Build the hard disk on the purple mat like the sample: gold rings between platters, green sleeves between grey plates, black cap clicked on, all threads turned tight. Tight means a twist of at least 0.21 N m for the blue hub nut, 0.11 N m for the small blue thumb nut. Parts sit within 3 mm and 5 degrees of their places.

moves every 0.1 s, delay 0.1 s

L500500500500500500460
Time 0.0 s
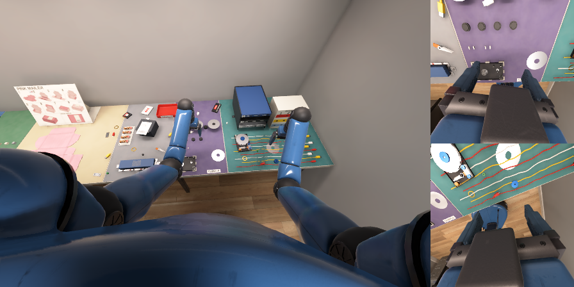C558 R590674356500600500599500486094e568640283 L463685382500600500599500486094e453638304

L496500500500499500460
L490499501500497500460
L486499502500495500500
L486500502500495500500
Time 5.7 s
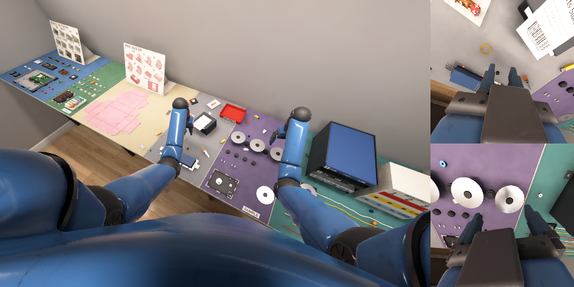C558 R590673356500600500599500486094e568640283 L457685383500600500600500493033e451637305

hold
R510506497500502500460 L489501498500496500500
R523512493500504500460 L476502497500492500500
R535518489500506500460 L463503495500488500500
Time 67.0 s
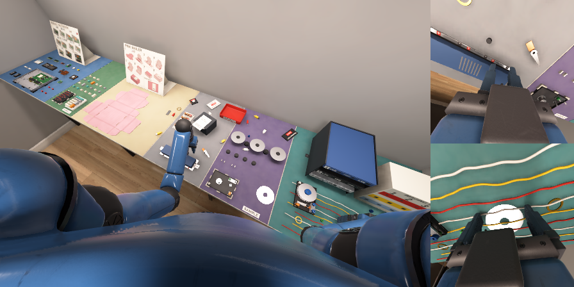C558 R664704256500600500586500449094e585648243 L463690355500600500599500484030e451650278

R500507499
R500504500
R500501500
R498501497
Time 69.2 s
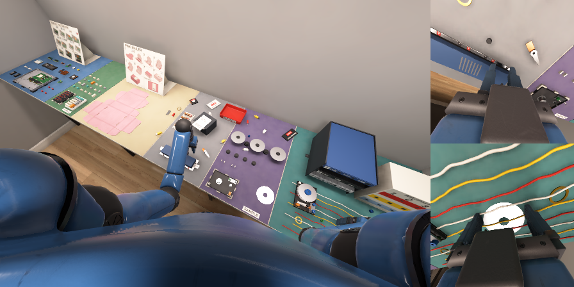C558 R663706253500600500579500439094e583648242 L463690355500600500599500484030e451650278

hold
hold
hold
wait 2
R500501500500500500490
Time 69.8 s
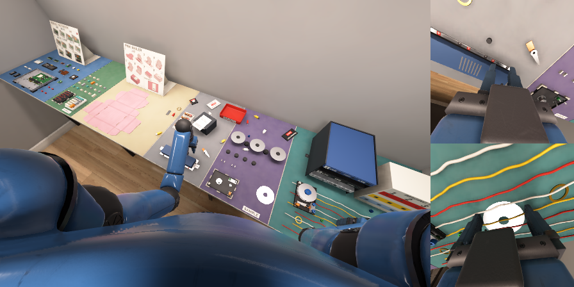C558 R663706252500600500579500439094e583649242 L463690355500600500599500484030e451650278

hold
hold
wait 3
R500496500
R500486501
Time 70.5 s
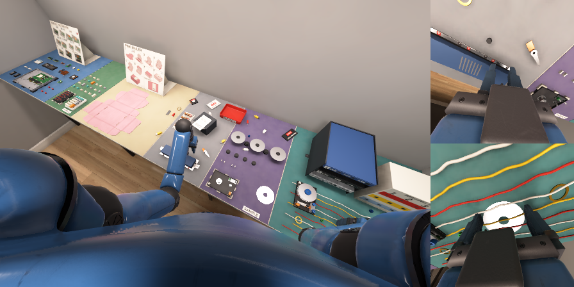C558 R663706252500600500579500439092e583649242 L463690355500600500599500484030e451650278

R493474504
R482467509
R470471515
R460480521500501500500
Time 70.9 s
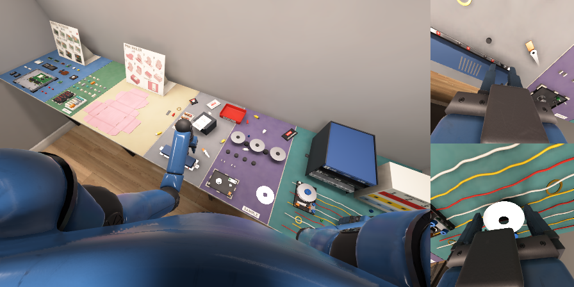C558 R657694255501600500579499439092e578650242 L463690355500600500599500484030e451650278

R454490524
R453497524
R453500524500501501500
R453501524
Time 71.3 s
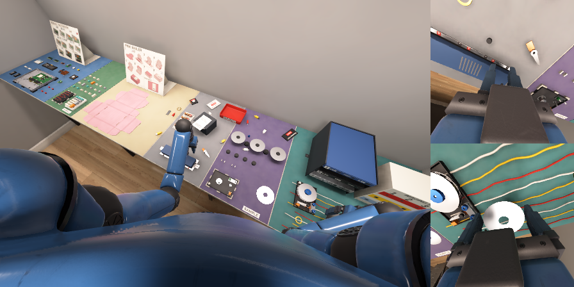C558 R640691264501600500578499438092e566653241 L463690355500600500599500484030e451650278

R452501524
R452500524501501500500
R452500523
R452500522501501501500
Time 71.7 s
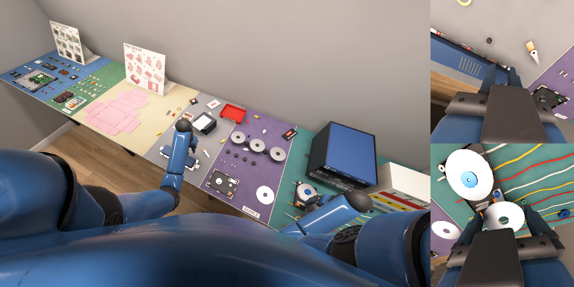C558 R620691274501600499578499437092e552653237 L463690355500600500599500484030e451650278

R452501522
R452501522500501501500
R451500521
R451500521
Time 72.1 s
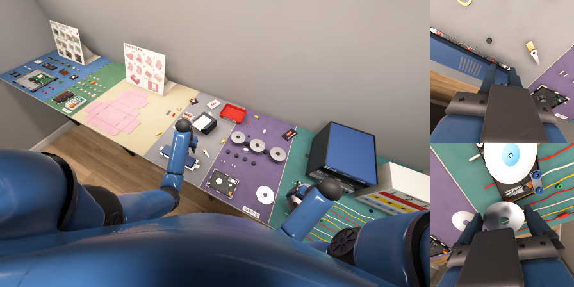C558 R599691284501600499577499436092e545652228 L463690355500600500599500484030e451650278

R451500521501501501500
R450501520
R450501519
R450500519500501501500
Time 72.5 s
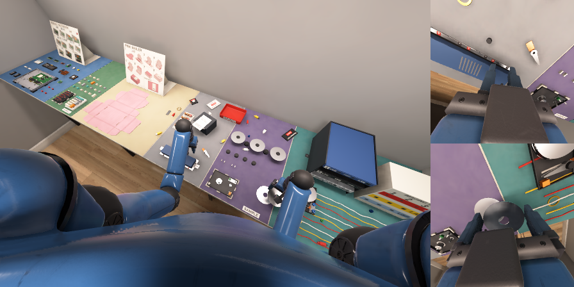C558 R577691293501600500576499435092e547652221 L463690355500600500599500484030e451650278

R450500519
R450500519
R449500518501501501500
R448500518
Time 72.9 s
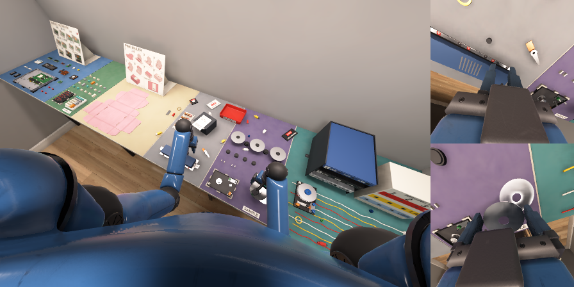C558 R556691301501600499575499434092e554652224 L463690355500600500599500484030e451650278

R449500517500501501500
R449500516
R448501516500501501500
R448501517
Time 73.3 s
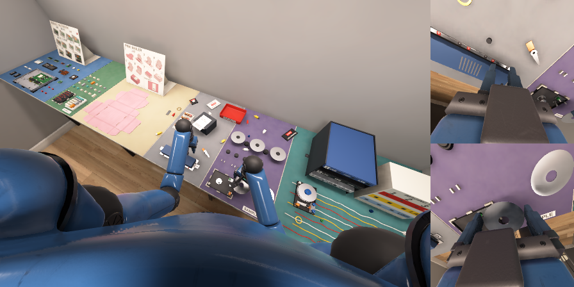C558 R531691309501600500574499433092e554653237 L463690355500600500599500484030e451650278

R450504516
R454510515500501500500
R465514511
R481515506
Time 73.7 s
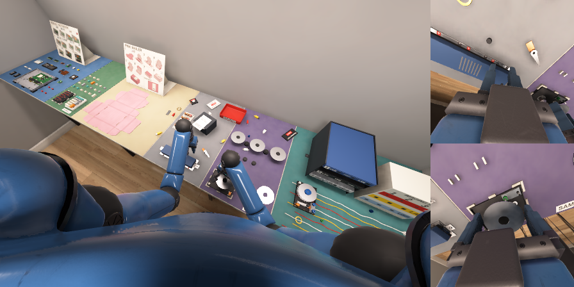C558 R513693315501600500573499432092e549653246 L463690355500600500599500484030e451650278

R493512502
hold
R500501500
hold
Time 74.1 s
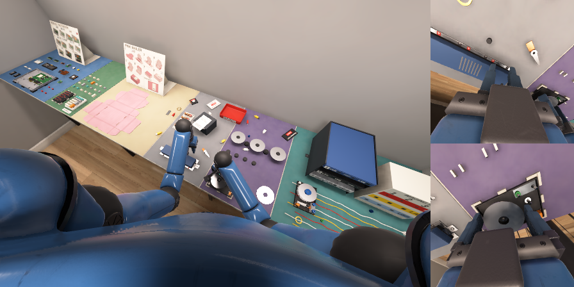C558 R508698316501600500573499432092e548653249 L463690355500600500599500484030e451650278

hold
hold
hold
hold
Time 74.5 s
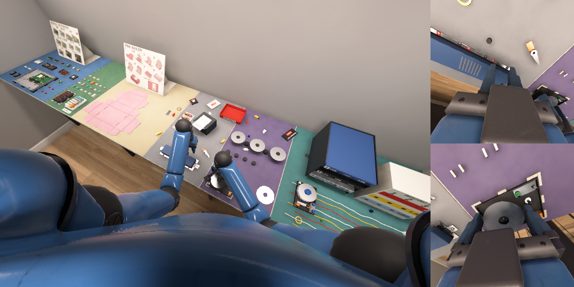C558 R508698316501600500573499432092e548653249 L463690355500600500599500484030e451650278

hold
R500503500500500501500
R499506501
R500507500
R500506500
R500507500
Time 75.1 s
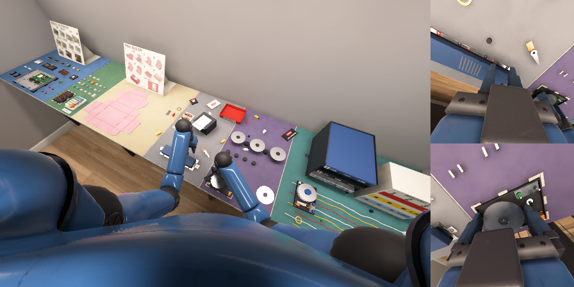C558 R508700316500600500573500432092e548653248 L463690355500600500599500484030e451650278

R500506500
hold
R500501500
hold
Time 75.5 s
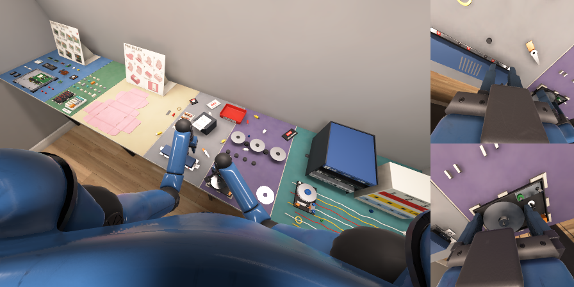C558 R508703316500600500573500432092e548653248 L463690355500600500599500484030e451650278

hold
R500500500500500500510
hold
R500499500 L501499500500499500500
R502496501 L504498501500497500500
R503493503 L508496503500493500500
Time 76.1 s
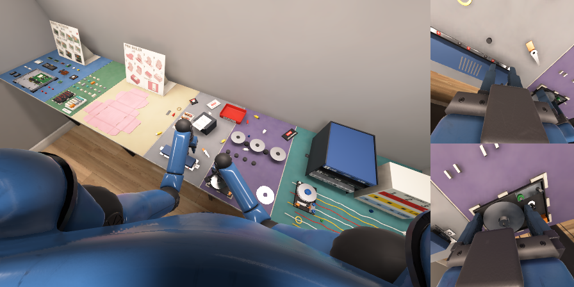C558 R508703317500600500573500432093e548653248 L463690355500600500599500485030e451650278

R502487502 L512499505500488500500
R503482500 L516503505500484500500
R512479496500498500500 L517505505500482500500
R525480492500495500460 L517505506500482500500
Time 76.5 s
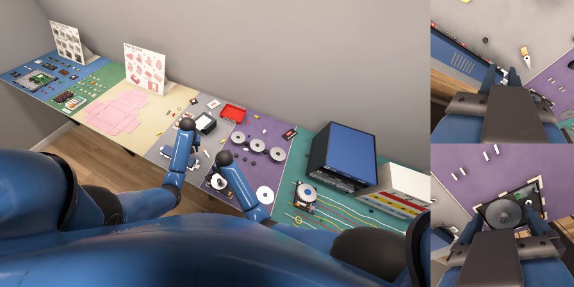C558 R510696317500600500574500432094e549653248 L469691357500600500600500505030e454649281

R538486487500493500460 L516506506500482500500
R548492484500491500460 L516506505500482500500
R552497482500490500500 L516506505501482500500
R552500482500490499465 L516507505501482500500
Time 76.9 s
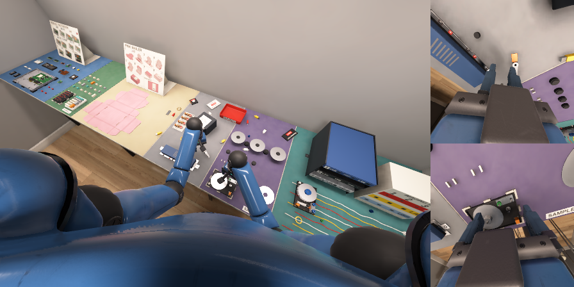C558 R524691312499600500580501440081e553653240 L475693359499600500596501529030e455648283

R552500482500490499500 L514509505500482499500
R552500482500490499500 L512510505500484499500
R552501482500490499500 L508511503500490500500
R553501482500489499500 L504510501500496500500
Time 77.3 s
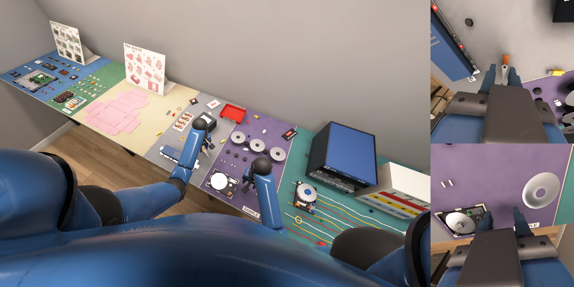C558 R547691304499600500588501453046e555653227 L481697362500600500585500553030e458647286

R553500481500489499500 L502506500
R552500481500490499500 L501502500
R552500481500490499500
R552500480500490499500
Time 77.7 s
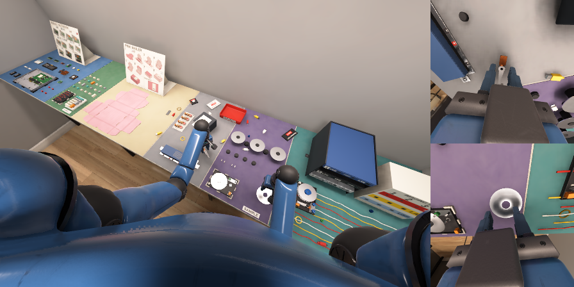C558 R569691296499600500594501467046e549652221 L483700362500600500583500556030e458647286

R552501480500490499500
R552501480499490499500 L500500500500499500500
R552500479499490498500
R553500479500490498500
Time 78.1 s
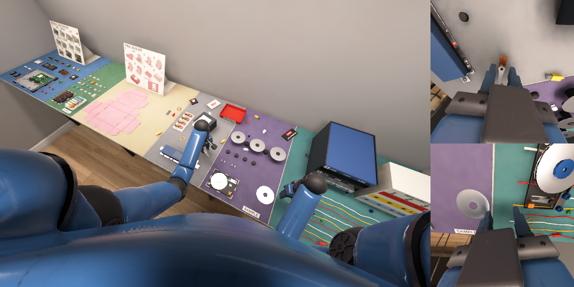C558 R592691287498600500598502482046e545652226 L483700362500600500582500557030e458647286

R552500478500490499500
R552500478499490499500
R552500478499490499500
R552500477499489499500
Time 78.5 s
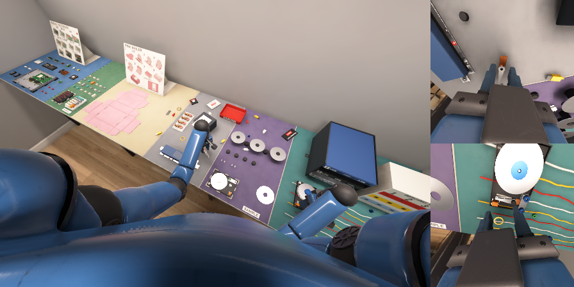C558 R614691278499600500600501497046e550653235 L483700362500600500582500557030e458647286

R551500476500489499500
R551500476500490499500
R551500476499490499500
R551500476499490499500
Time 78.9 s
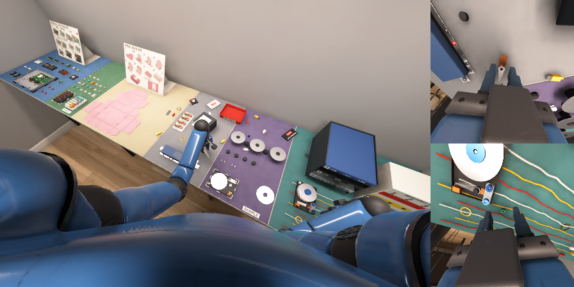C558 R636691267499600500599501513046e563653241 L483700362500600500582500557030e458647286

R551500476500490500500
R551500475500490500500
R550499475500490499500
R550499475499490499500
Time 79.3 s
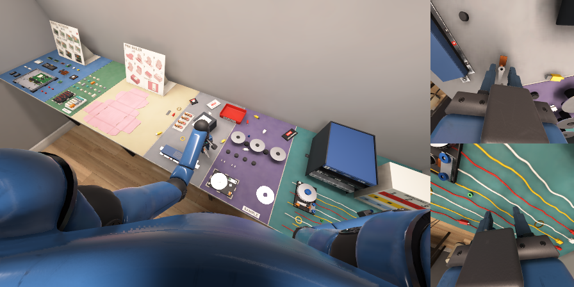C558 R657691256499600500596501528046e581649243 L483700362500600500582500557030e458647286

R550502475499490499500
R549506475500490499500
R544515478500491499500
R536523483500492499500
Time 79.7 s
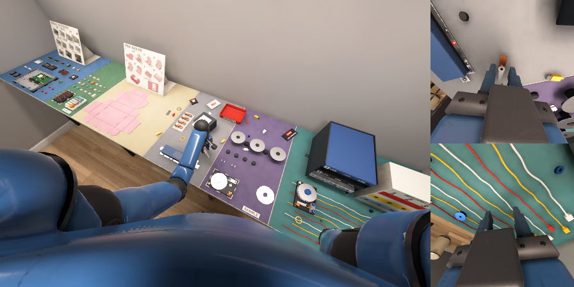C558 R679692245499600500591501542046e600641241 L483700362500600500582500557030e458647286

R521523490500495499500
R508518496
R501510500
R500503501
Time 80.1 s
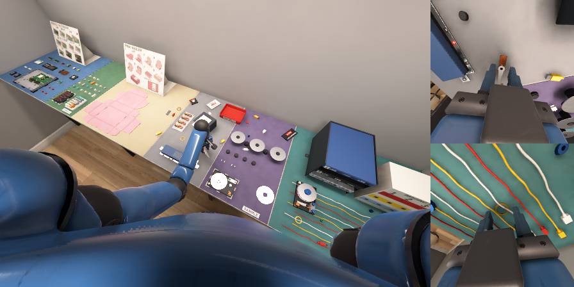C558 R688702240499600500587500549046e609635239 L483700362500600500582500557030e458647286

hold
hold
hold
hold
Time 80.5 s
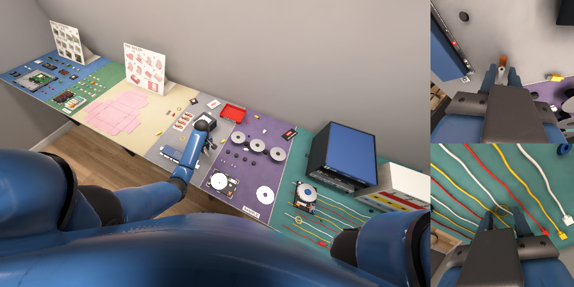C558 R689702240500600500587500549046e609635239 L483700362500600500582500557030e458647286

hold
L500503499
L501507498500499500500
L501507498
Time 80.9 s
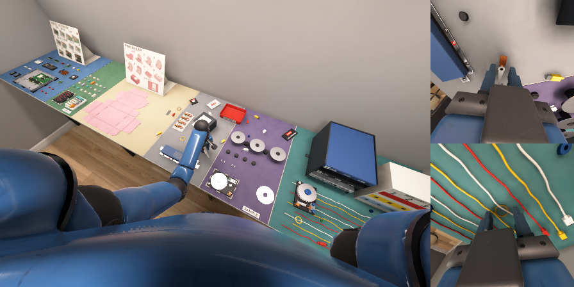C558 R689703240500600500587500549046e609635239 L483700362500600500582500557030e458647286

L500504499
L500506499
L500509500
L500507500
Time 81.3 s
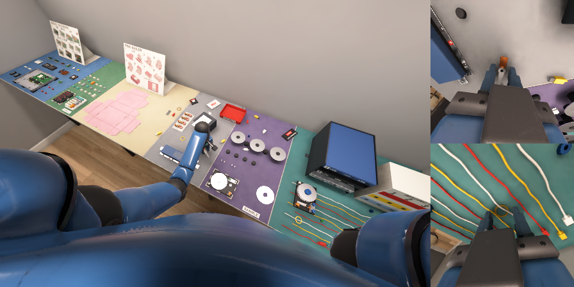C558 R689703240500600500587500549046e609635239 L483704361500600500582500558030e458647285

hold
hold
L500499500500500500479
hold
hold
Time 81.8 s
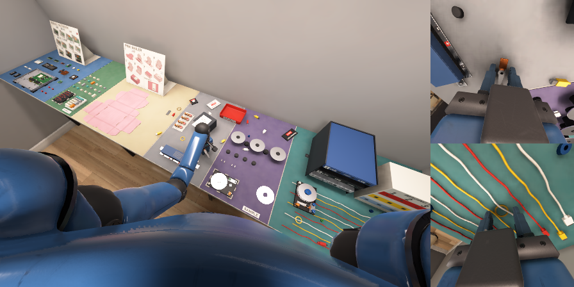C558 R689703240500600500587500549046e609635239 L483705361500600500582500558030e458647286

hold
hold
hold
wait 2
R499503500 L500489499
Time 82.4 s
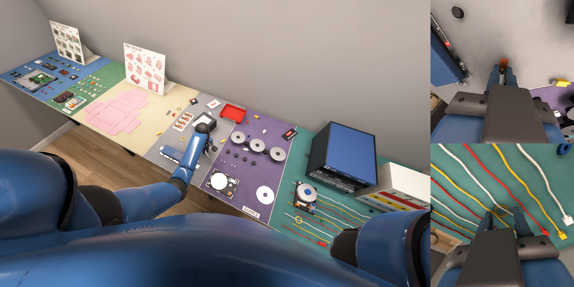C558 R689703240500600500587500549046e609635239 L483705361500600500582500558016e458647286

R498507500 L501478497500501500500
R498507500 L507473490500506500500
R500504500 L513473482500512500500
R500503500 L518479475500516500500
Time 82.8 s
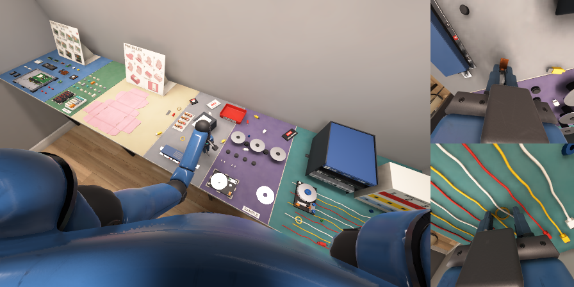C558 R688705240500600500587500549046e609635239 L486694357500600500587500550016e459648283

R500503500 L520488470500518500500
R500503500 L522494469500519500500
L522498468499519500500
L523499468499519500500
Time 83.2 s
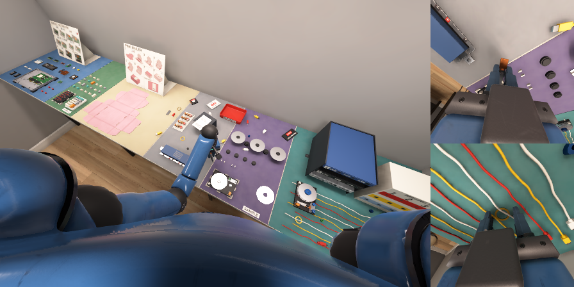C558 R689706241500600500587500549046e610635239 L494691346500600501596500527016e459650277

R500502499500499501478 L524500468500519500500
L523500468500518500500
R500502500500500500500 L523500468499518500500
L523500468499519499500
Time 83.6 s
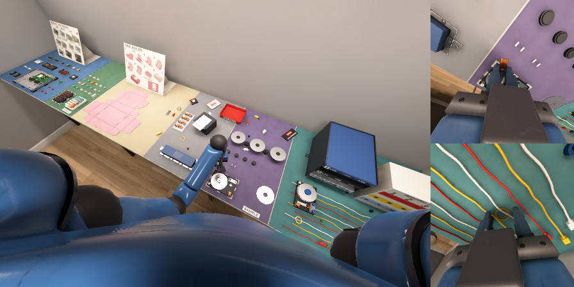C558 R689706241500600500587500550041e610634239 L504691331500600501600500499016e459651269

L523500468499519499500
L523501468500518500500
L523503469500518500500
L521507471499518500500
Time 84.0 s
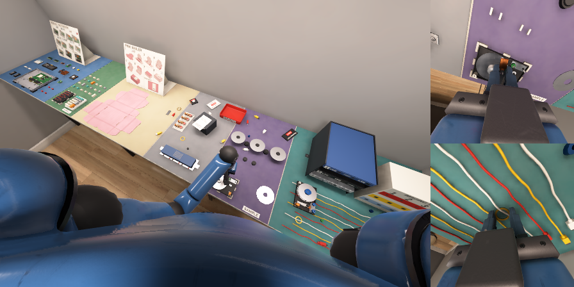C558 R689706241500600500587500549031e610635239 L514691317500600501596500471016e458652264

R499502500500500500490 L519510474499516500500
L513512483500510500500
L506513492
L502509497
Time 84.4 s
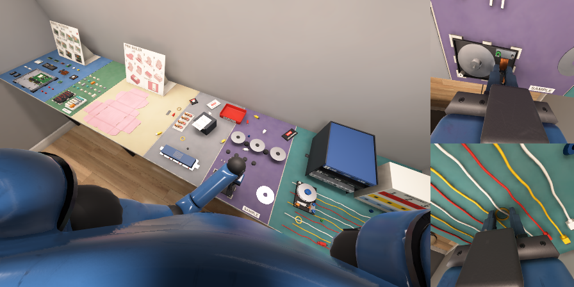C558 R688706241500600500587500549031e609635239 L521696308500600500588501453016e458652261

hold
hold
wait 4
L500501500
L501503501
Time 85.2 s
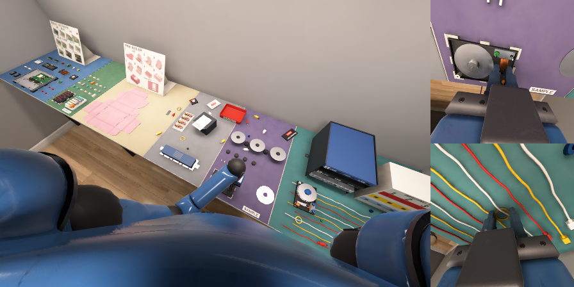C558 R688706241500600500587500549031e610635239 L521697307500600500588500453016e458653261

L501506501
L500507500
L500508499
L500508500
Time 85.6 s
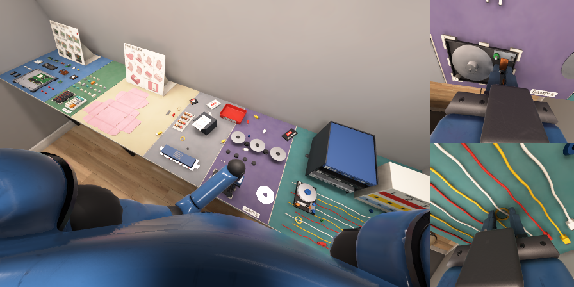C558 R688706241500600500587500549031e609635239 L521700308500600500588500453016e458653261

L500508500
L500507500
L500504500
hold
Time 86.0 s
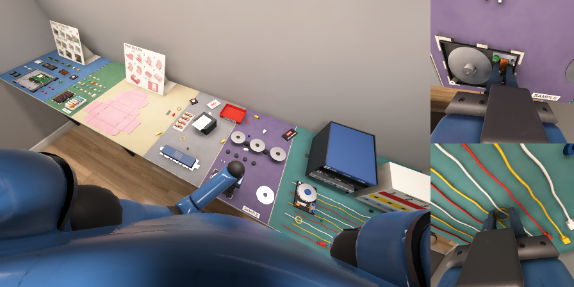C558 R688706241500600500587500549031e610635239 L521703308500600500588500453016e457653260

hold
L501500500499499500510
L501500500499499500505
L500500500500500500500
hold
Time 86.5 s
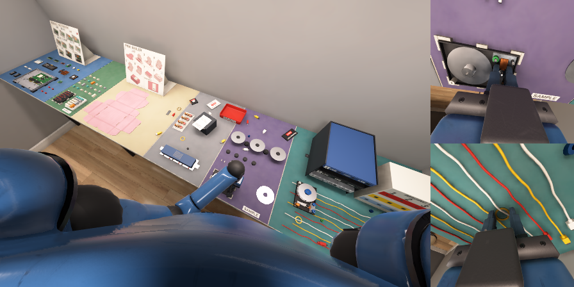C558 R688706241500600500587500549031e610635239 L521703308500600499589500454021e458653261

hold
hold
R500500500 L500499500
R499491500 L500492500
R497479501 L500485500
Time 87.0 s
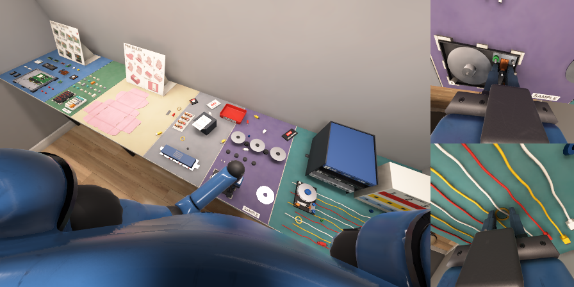C558 R688706241500600500587500549031e609635239 L521703308500600500589500454021e457653260

R487469507 L500481500
R474467515500500501500 L496480499
R462476521 L481480498
R455487526 L466482496500500500540
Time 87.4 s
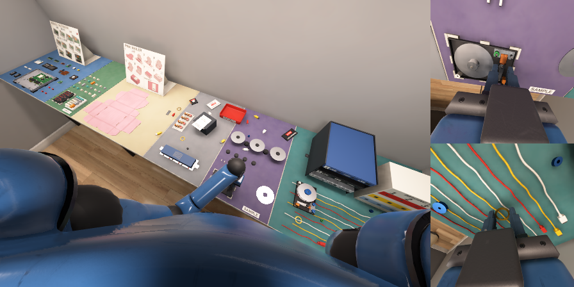C558 R683694244500600500587500549031e602639240 L520696307500600500589500454021e457653261

R452495528500499501500 L456488494500500500540
R451498527 L450495493500500500540
R451500527 L449499493500500500540
R452501527 L449500493500500500540
